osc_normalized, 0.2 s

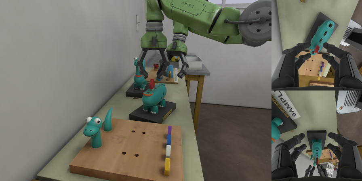R 507 -26 113, 4 38 -92, -99 10 0, 64, tips 18 -40 146, 18 40 147, -18 40 147, -18 -40 146. L 535 161 148, 0 -1 -100, -92 -39 0, 33, tips 18 24 146, 18 -24 147, -18 -24 147, -18 24 147. Base. Camera 318 756 299, 41 -85 -33, -90 -44 1

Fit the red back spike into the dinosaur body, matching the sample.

[0.000, 0.000, 0.000, 0.000, 0.000, 0.000, 0.00, 0.000, 0.000, 0.000, 0.000, 0.000, 0.000, 0.000, 0.000, 0.000, 0.000, 0.000, 0.000, -0.020, -0.010, 0.016, -0.125, -0.037, -0.377, 0.48, 0.000, 0.000, 0.000, 0.000, 0.000, 0.000, 0.000, 0.000, 0.000, 0.000, 0.000, 0.000, 0.000, 0.000, 0.000]
